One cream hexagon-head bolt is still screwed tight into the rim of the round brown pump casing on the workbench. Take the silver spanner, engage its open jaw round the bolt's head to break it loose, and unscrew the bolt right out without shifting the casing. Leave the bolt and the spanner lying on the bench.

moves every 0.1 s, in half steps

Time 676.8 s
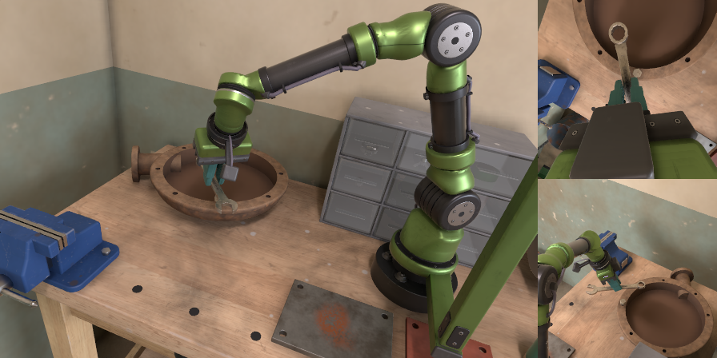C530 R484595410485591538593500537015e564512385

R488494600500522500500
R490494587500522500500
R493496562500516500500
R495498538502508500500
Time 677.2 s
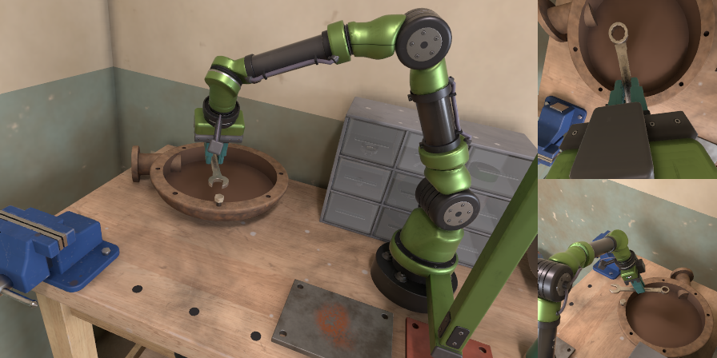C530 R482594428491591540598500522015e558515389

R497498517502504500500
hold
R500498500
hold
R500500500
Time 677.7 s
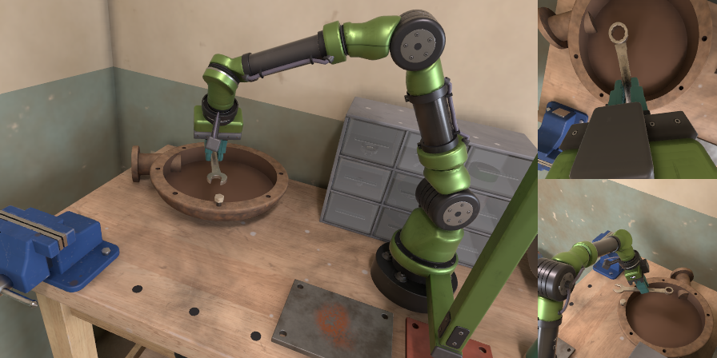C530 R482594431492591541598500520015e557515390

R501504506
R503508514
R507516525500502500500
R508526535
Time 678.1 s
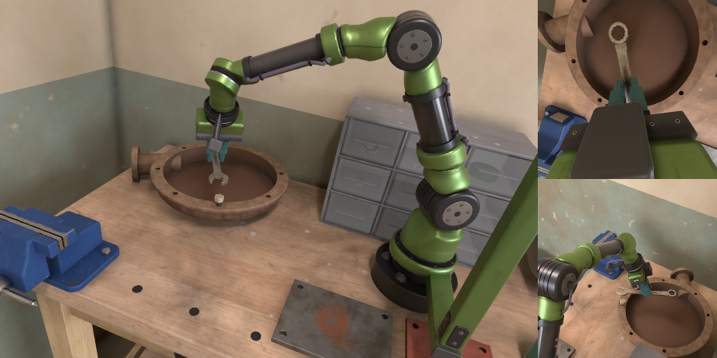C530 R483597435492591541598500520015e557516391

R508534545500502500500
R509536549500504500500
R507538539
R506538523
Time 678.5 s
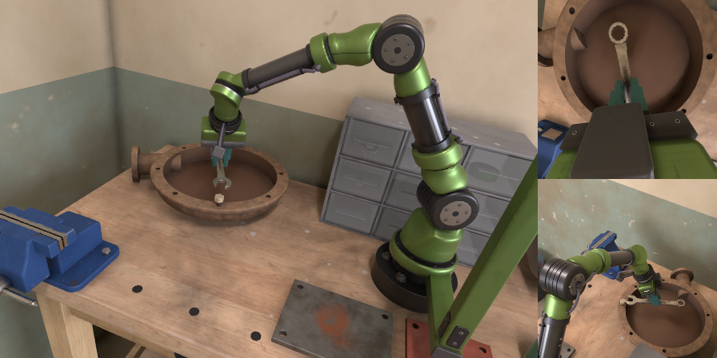C530 R484605444493591541598500518015e553518394

R503530506
R501520494
R498510490
R499502492
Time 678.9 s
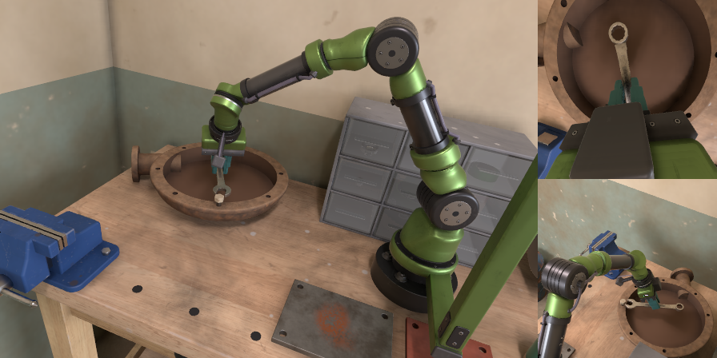C530 R484609443493591541598500518015e552519394

hold
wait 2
R500500498
R499500494
R500500490
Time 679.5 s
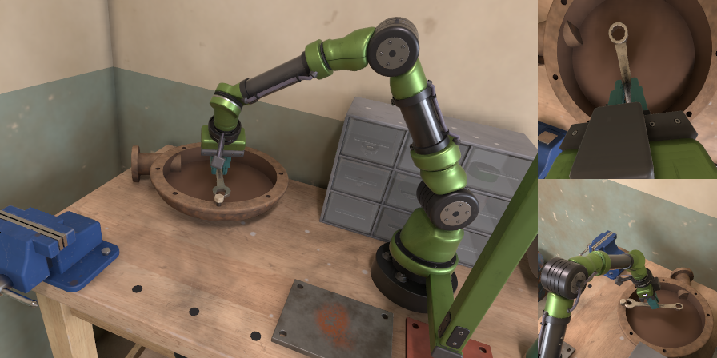C530 R484609442493591541598500518015e552519394

R500498488
R500498488
R500500488
R498500490
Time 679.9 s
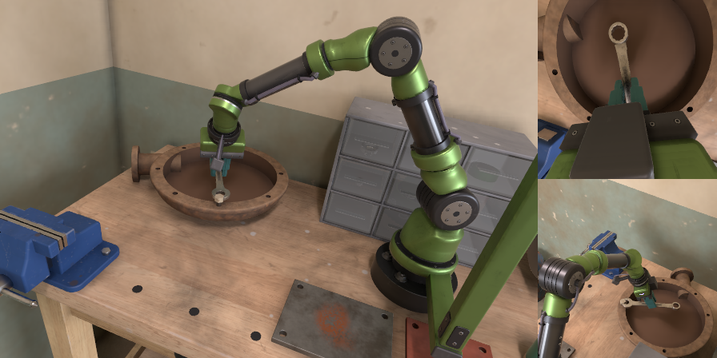C530 R484609439493591541598500518015e552519393

R498500490
R498500488
R500498488
R501498492
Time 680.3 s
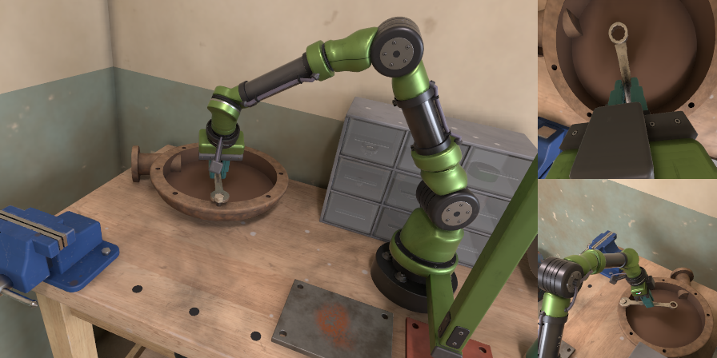C530 R484609437493591541598500518015e552519392

R499500496
hold
hold
hold
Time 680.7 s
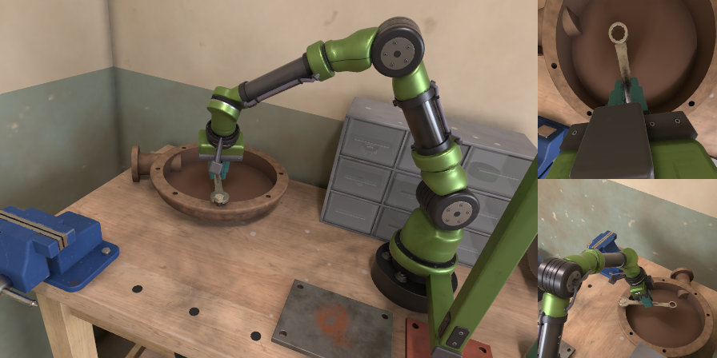C530 R484609437493591541598500518015e552519391

R496498499500496500500
R491498498500490502500
R487498496500488502500
R485496495498490502500
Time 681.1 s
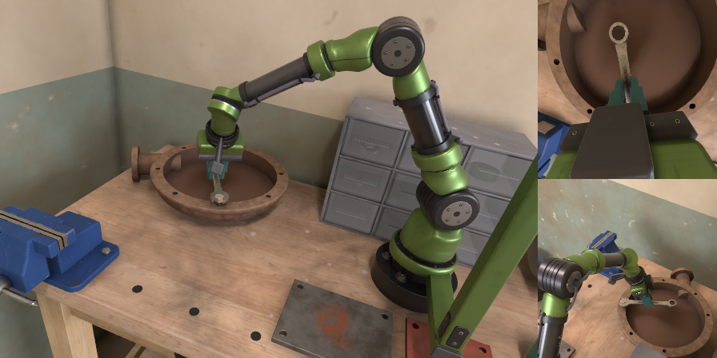C530 R483609436491591540597500523015e552519392

R478494492499486504500
R472494491501484506500
R472494489501482506500
R473494489499484506500
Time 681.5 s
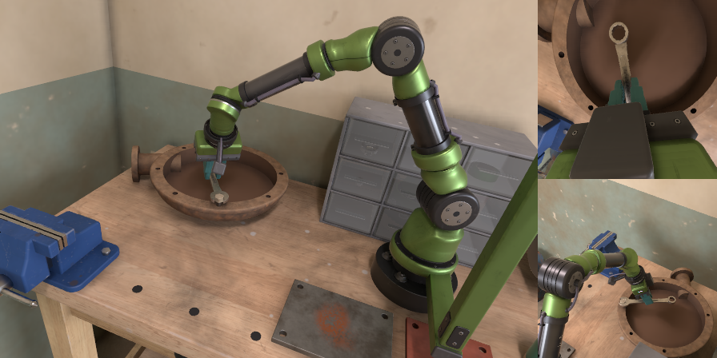C530 R480609436487591540595499532015e552519392

R478494490499490506500
hold
hold
hold
R478494490499488506500
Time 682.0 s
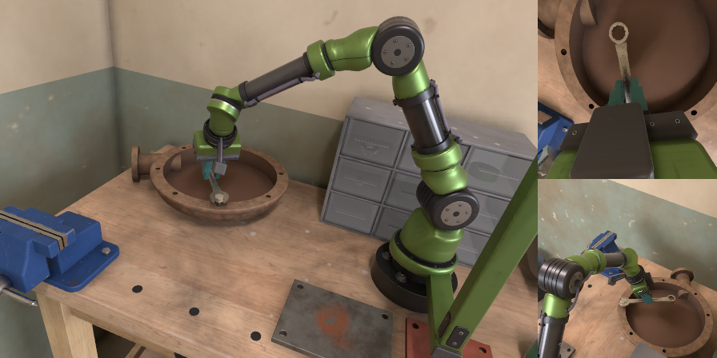C530 R480609436486591539594499534015e552519393

R471496485499476506500
R466496482499468504500
R466498480498462502500
R467498478498458502500
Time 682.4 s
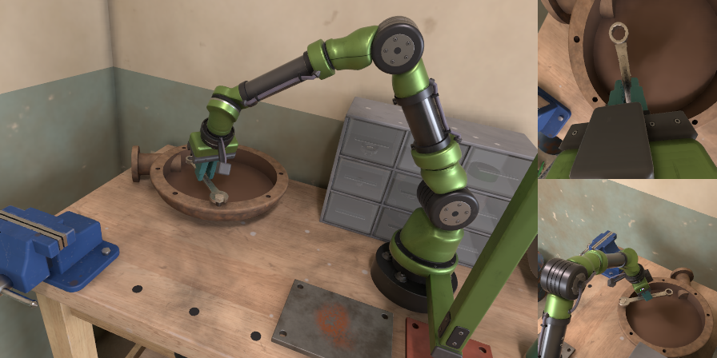C530 R475609433478591535585500553015e553519395

R469498477498458502500
R476498478500462500500
R480498479500468500500
R485498483498474500500
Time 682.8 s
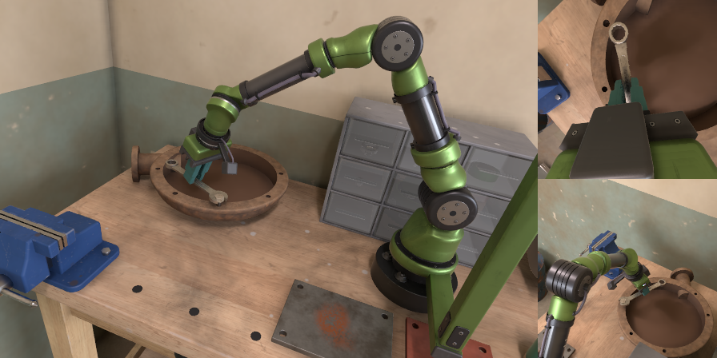C530 R470609429469591528566499575015e553518398

R489498486498480500500
R494498491500490500500
hold
hold
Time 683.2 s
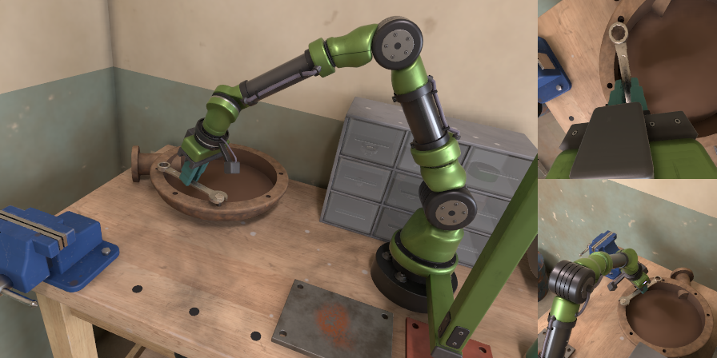C530 R468609427466591525558500581015e554518399

R500500500
hold
R496500503
R492498510
R485498519
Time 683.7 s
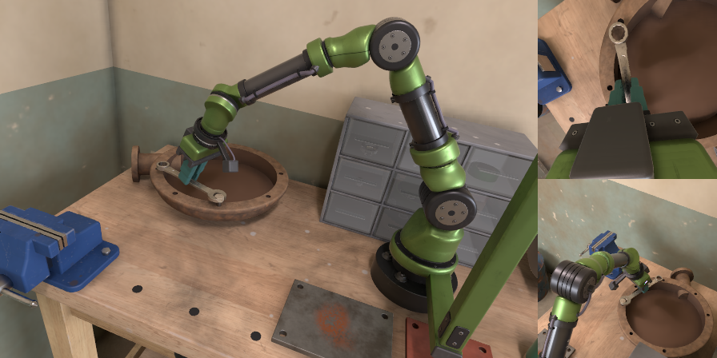C530 R467609429467591524559500581015e553519400

R480494524
R480468522
R486442513
R504440479500502502500
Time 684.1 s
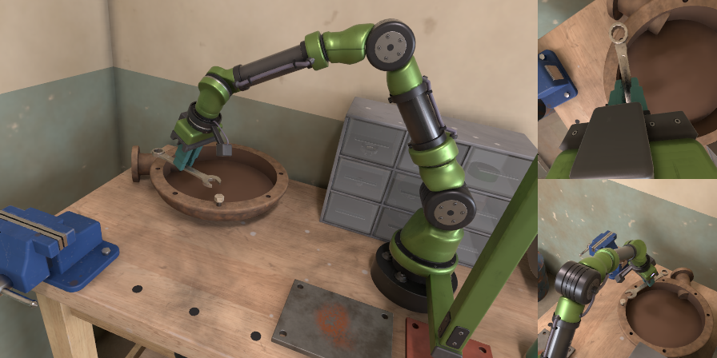C530 R464601432467591525559500581015e552520401

R520454441500504502500
R531476415500508500500
R538492406500508498500
R539498401500508498500
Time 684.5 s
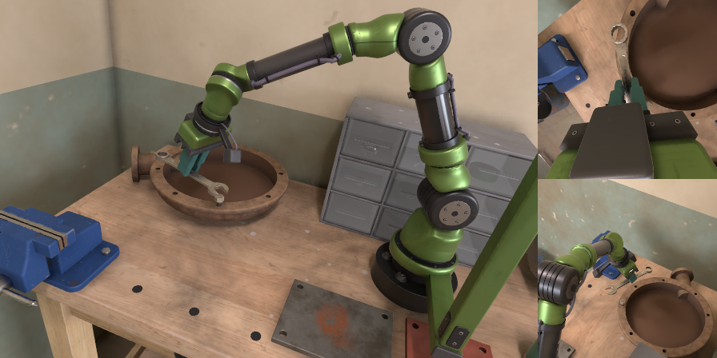C530 R471596413468591526563500578015e560514393

R539498401500508500500
R539500401500508500500
R537500402500508500500
R537498402500508500500
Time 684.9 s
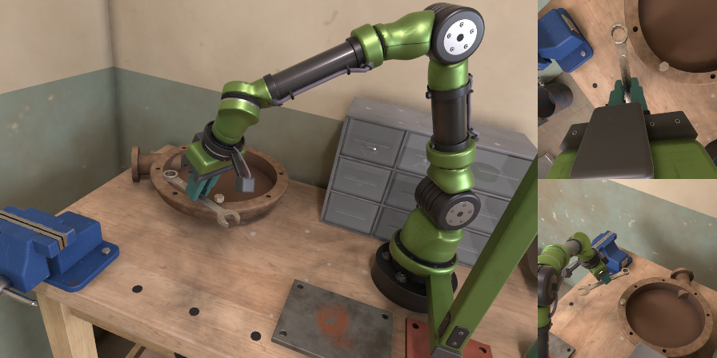C530 R479596391469591529568500573015e566511386

R537500402500508500500
R537512404500508498500
R536526408498508498500
R530552421498506500500
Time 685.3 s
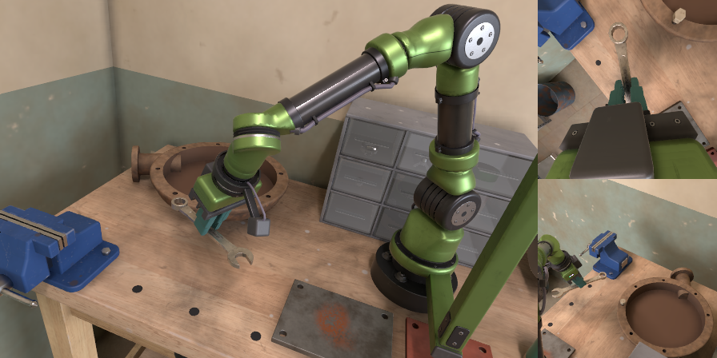C530 R487600371471591530572500569015e568511380

R524576441500504500500
R512594467
R506602487
R502602498e449534479
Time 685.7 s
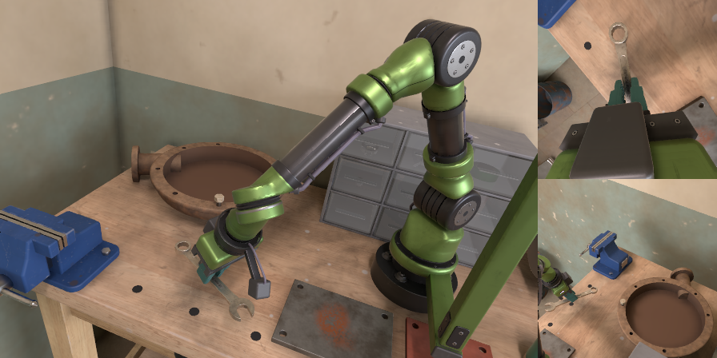C530 R489621365472591531573500568015e560516373

R500594500
R500566500
R500536500
R500518500
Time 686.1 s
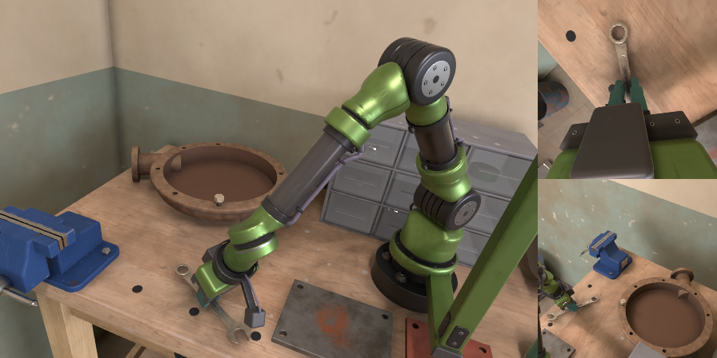C530 R489634365472591530573500568015e552523369

R500510500500500500525
hold
hold
hold
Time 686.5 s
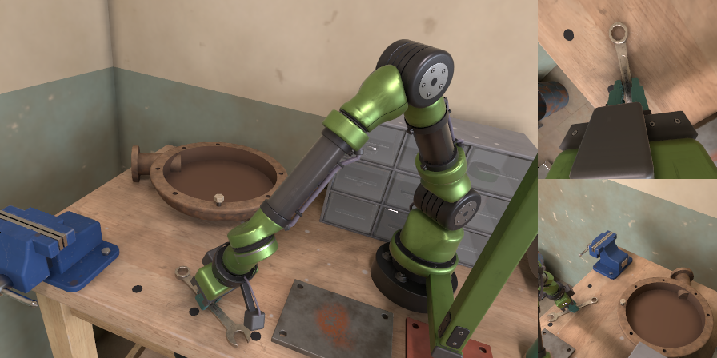C530 R489635365471591530573500568025e551523368

hold
hold
hold
hold
R502486500
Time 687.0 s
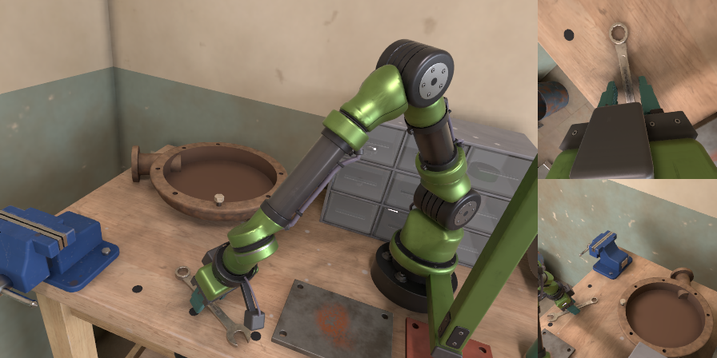C530 R489635365471591530573500568040e551523368

R504470497
R505444495
R505420495
R505402495
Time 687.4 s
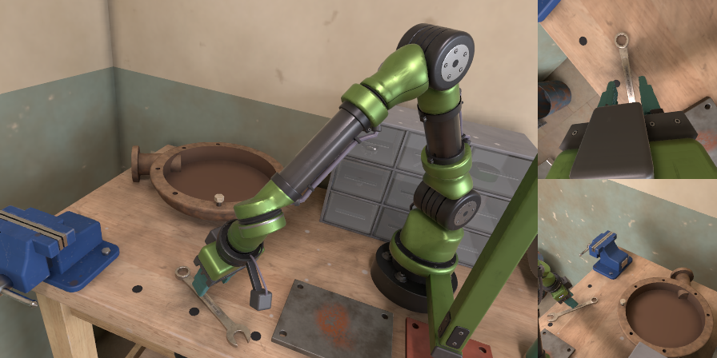C530 R490621364471591530573500568040e558518372

R506398501498500498500
R505404526493502495500
R502418553488506490497
R498446578485508486500
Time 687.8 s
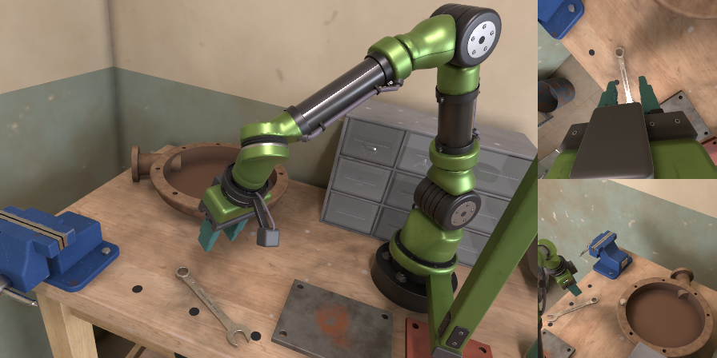C530 R491601371477594525575501566040e568511380

R493474595483508485500
R492492601481508485500
R491500603481508485497
R491504605481506483500
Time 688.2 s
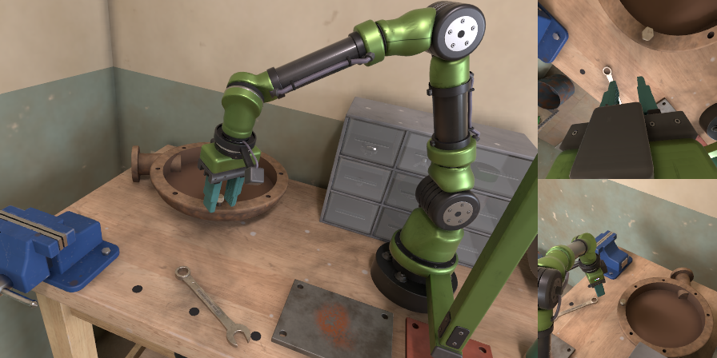C530 R490599394489599512579501561035e568511388

R490504601481506483500
R492506591483506487500
R494510576488506488500
R496514545493504493500
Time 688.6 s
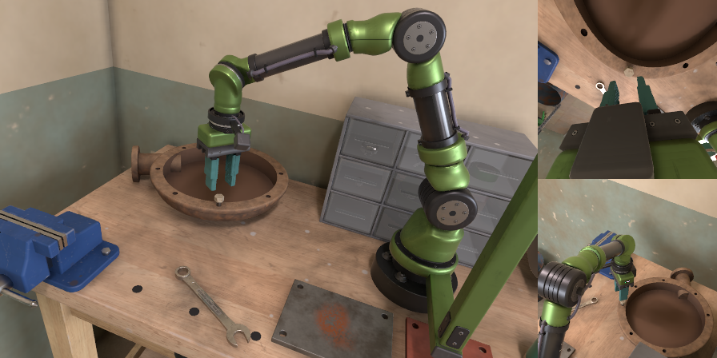C530 R488601412499600500582500557035e560514397

R499516516
R498512502
hold
hold
hold
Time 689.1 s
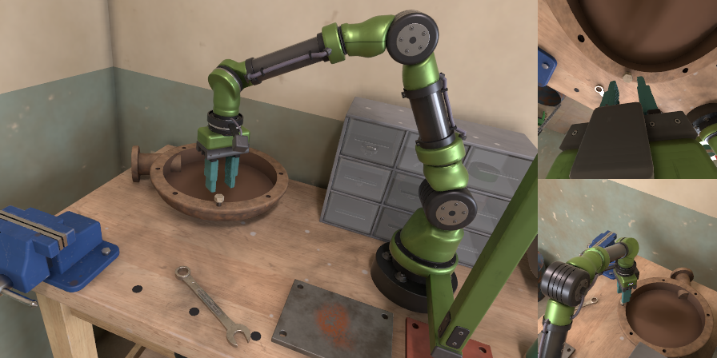C530 R488603413500600500582501557035e558515398

R500506500500498500500
R500516500500494500500
R500528500500490500500
R502534498500490500500
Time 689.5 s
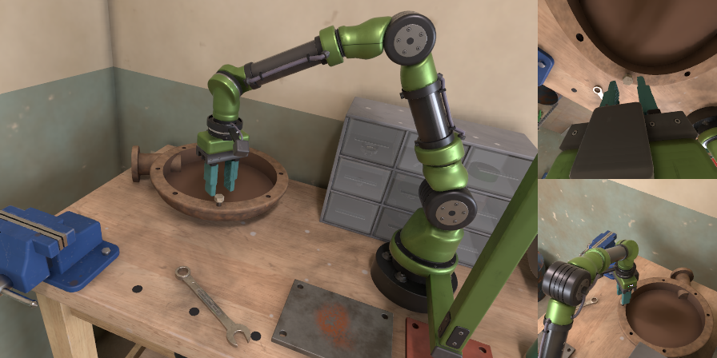C530 R488606413499600500580501561035e557516398

R502530500500492500500
R500522500500494500465
R500510500500496500500
hold
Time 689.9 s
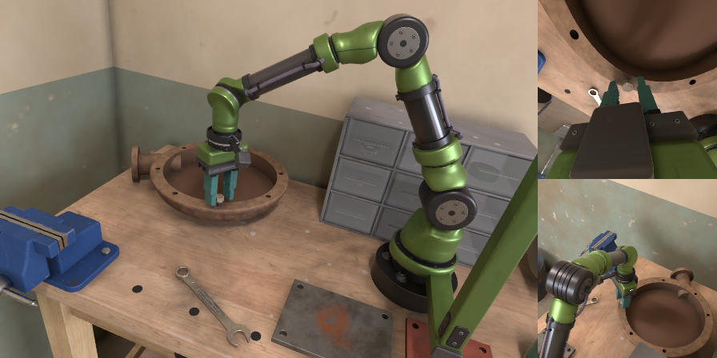C530 R488611412500600500576500564035e555517399

hold
R500500500
hold
R500500500500494500500
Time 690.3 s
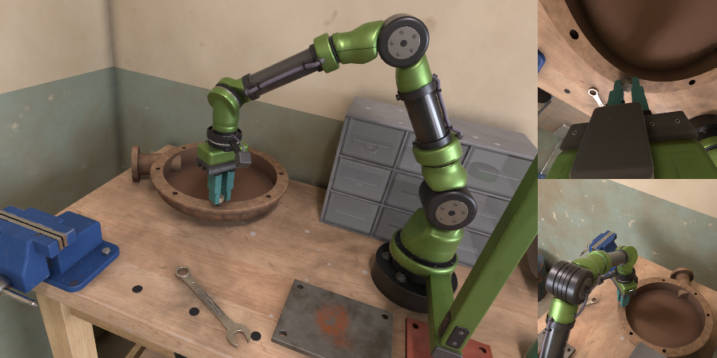C530 R488611413500600500576500565018e556517399

R500500500500460500500
R500500500500422500500
R498500500500398500500
R498500500500386500500
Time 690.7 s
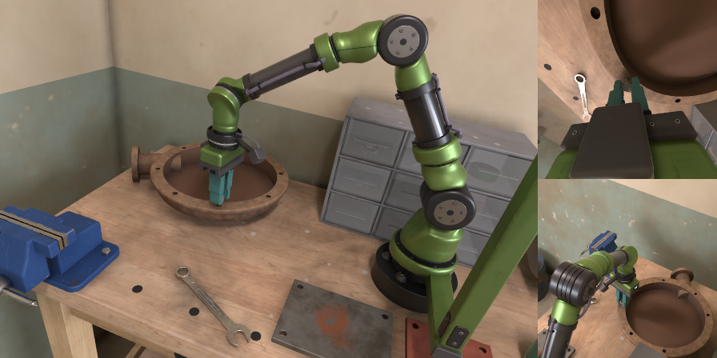C530 R488611413500600500536500593018e556517401

R498500500500382500500
R498500498500380500500
R498500498500380500500
R498500498500382500500
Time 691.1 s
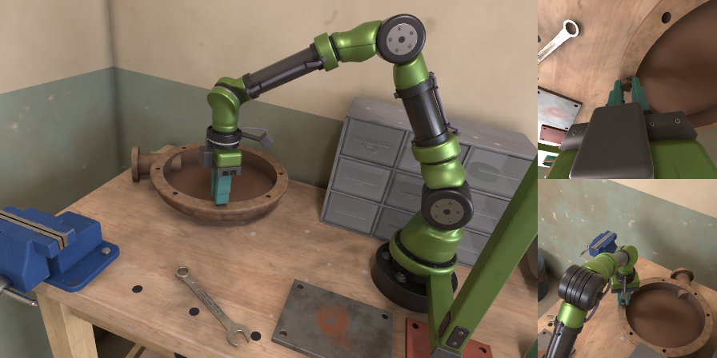C530 R488611413500600500450500587018e557518406

R500500498500382502500
R500500498500380502500
R499500496500380500500
R499500496500382500500
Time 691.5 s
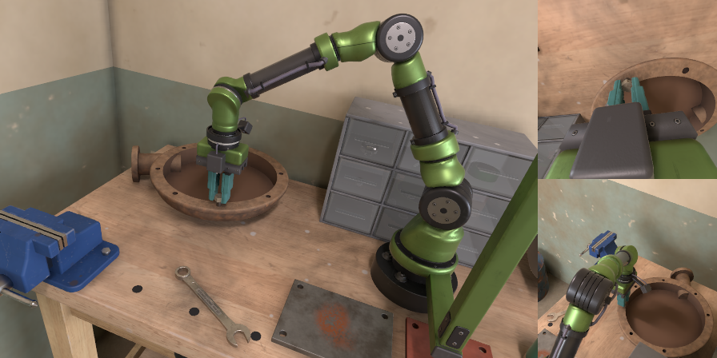C530 R488611413500600500401500516018e557518410

R499500496500390500500
R499500496500406500511
R501500496500442500500
hold
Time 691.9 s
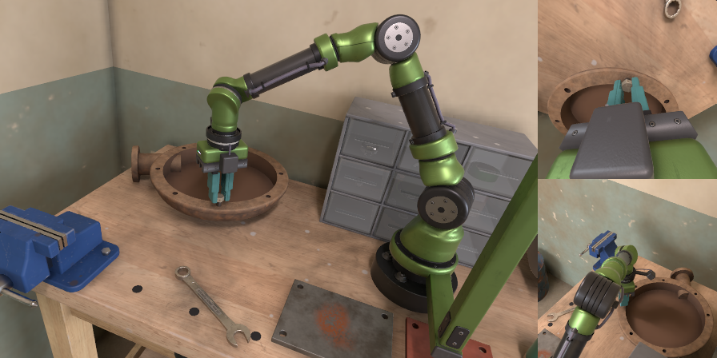C530 R488611413500600500413500452018e558519413

hold
hold
R500500500
R500500502500508500500
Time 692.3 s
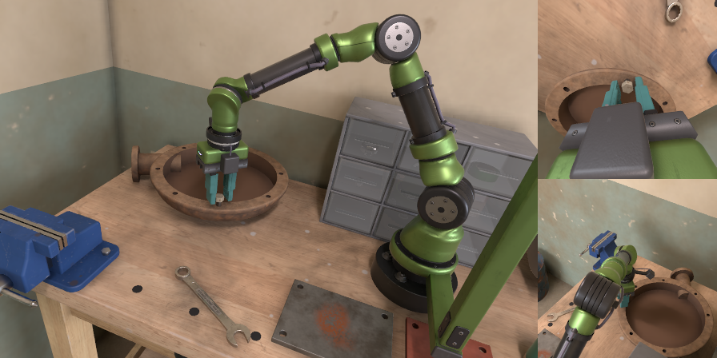C530 R488611412500600500413500450029e558519413

R500500502500542500500
R500500500500582500500
R500500500500606500500
R500500500500614500500
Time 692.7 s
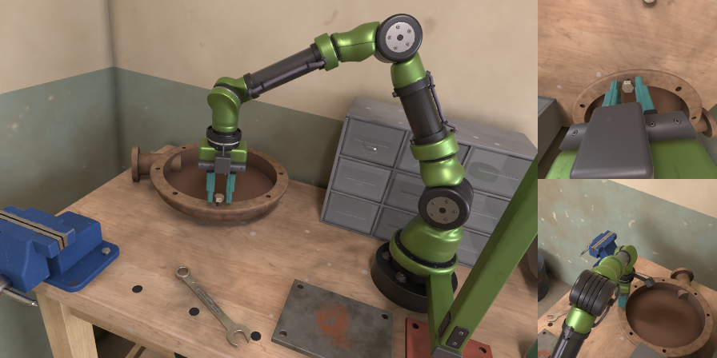C530 R488611413500600500400500501029e557518411

R500500500500618500500
R500500498500620500500
R500500498500618500500
R500500500500618500500
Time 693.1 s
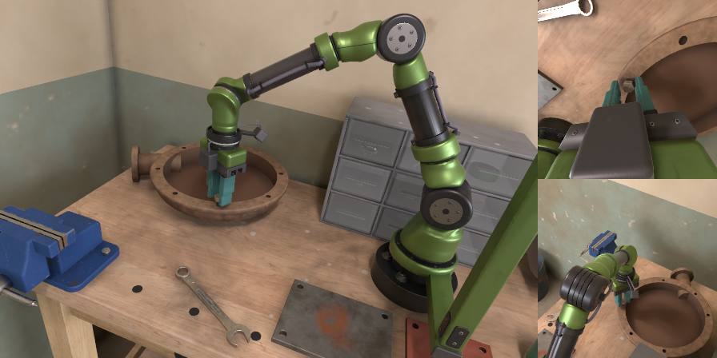C530 R488611412500600500429500571029e557518406

R500500502500620500500
R500500500500620500500
R500500500500618500500
R500500500500618500500
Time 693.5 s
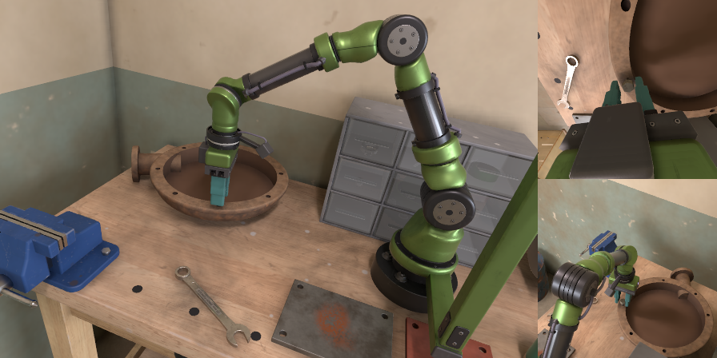C530 R488611413500600500522500598029e556517401

R500500500500618500500
R500500500500618500500
R500500500500618500500
R500500500500620500500
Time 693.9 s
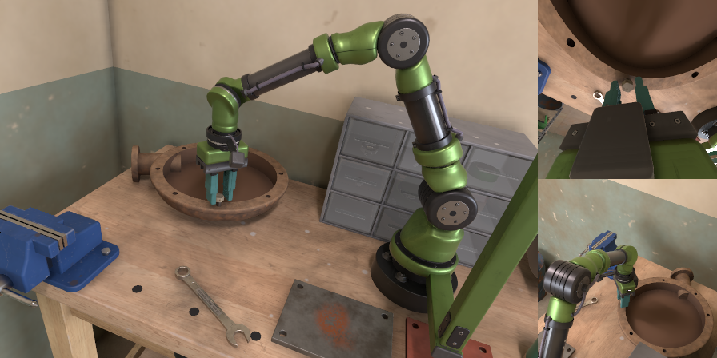C530 R488611413500600500584500554029e555517397

R500500500500620500500
R500500500500618500500
R500500500500618500500e497502486
R500500500500618500500
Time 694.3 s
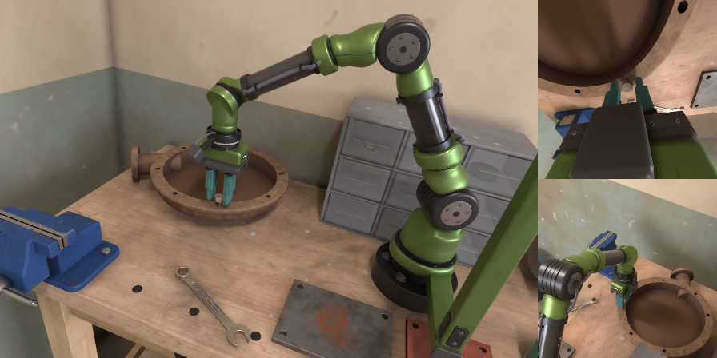C530 R488611413500600500591500458029e554518393

R500502500500620500500
R500500500500618500500
R500500500500612500500
R500500500500598500471
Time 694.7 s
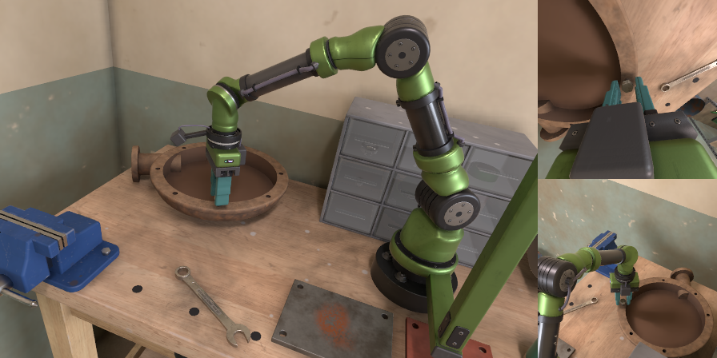C530 R488611413500600500526500403029e553518388

R500500500500560500500
hold
hold
hold
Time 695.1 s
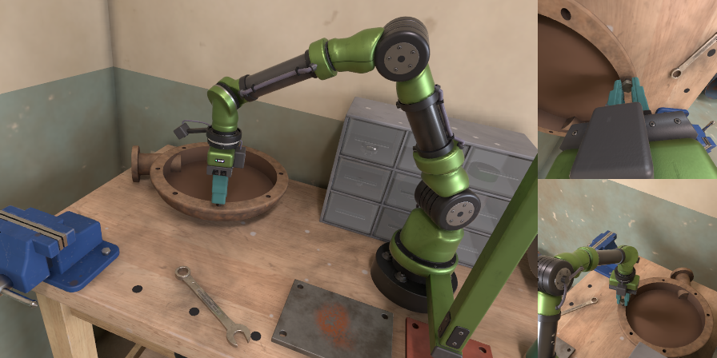C530 R488611413500600500499500400018e552519386

hold
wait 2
R500500498500458500500
R500500498500414500500
R500500498500392500500
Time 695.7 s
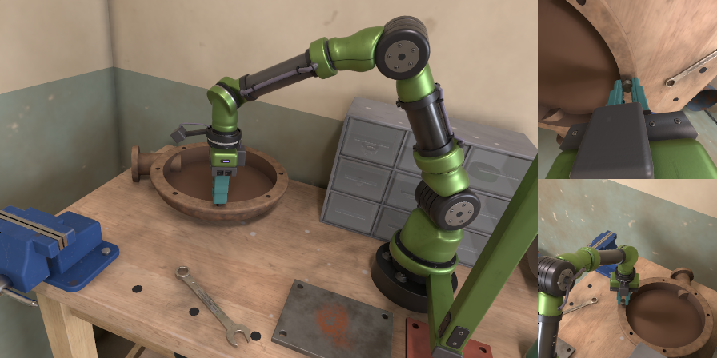C530 R488611413500600500530500405018e553518388

R500500498500384500500
R500500498500380500500
R500500498500380500500
R500500498500380500500
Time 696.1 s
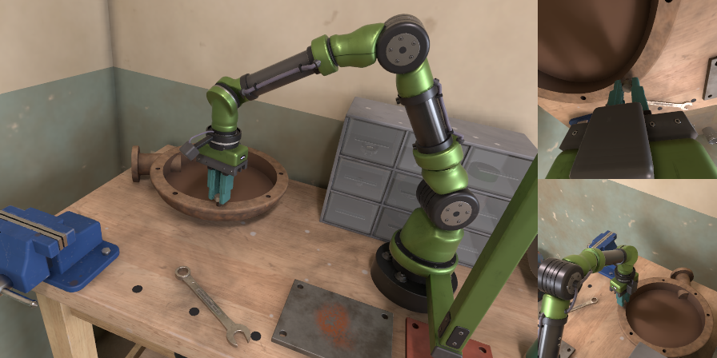C530 R488611413500600500593500462018e554518393

R500500498500380500500
R500500498498382500500
R500500498498382500500
R500500498500380500500
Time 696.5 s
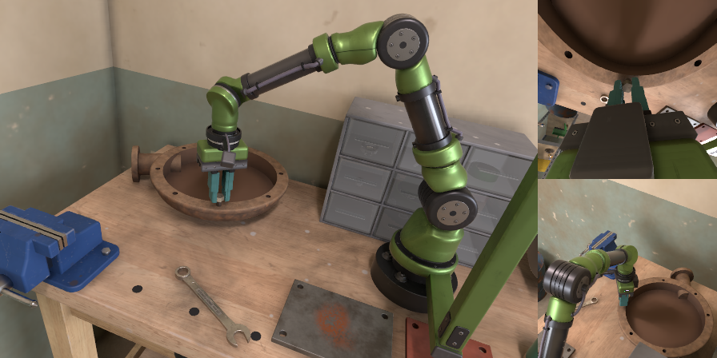C530 R488611413500600500588500548018e555517398

R500500498500380500500
R500500498498382500500
R500500498498382500500
R500500498500380500500
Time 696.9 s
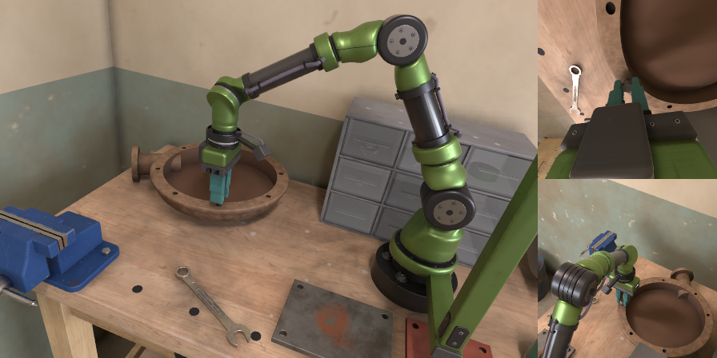C530 R488611413500600500517500599018e556517402

R500500498500380500500
R500500498500382500500
R500500498500382500500
R500500498500380500500
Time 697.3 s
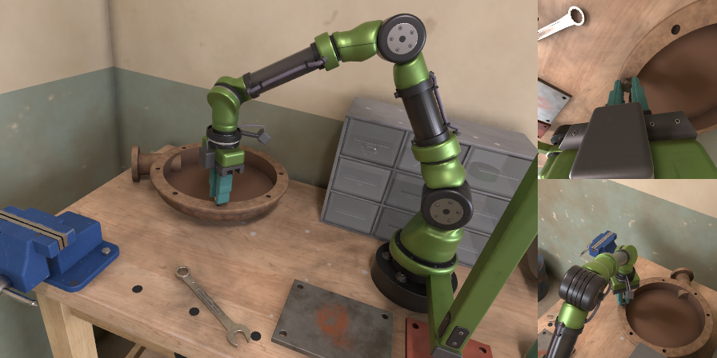C530 R488611413500600500443500582018e557518406

R500500498500380500500
R500500498500382500500
R500500498500384500500
R500500498500388500500
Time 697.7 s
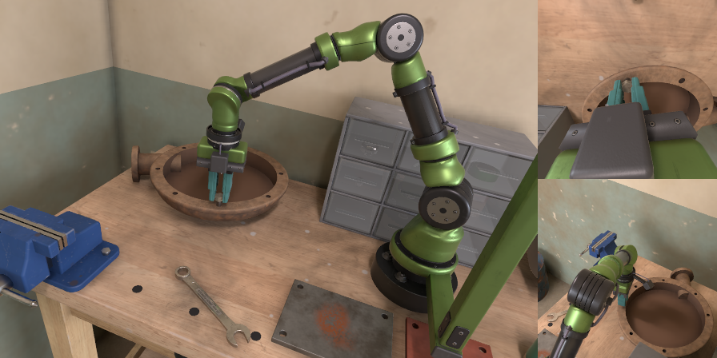C530 R488611413500600500400500496018e558518411

R500500500500400500511
R500500500500440500500
R500500498500480500500
hold
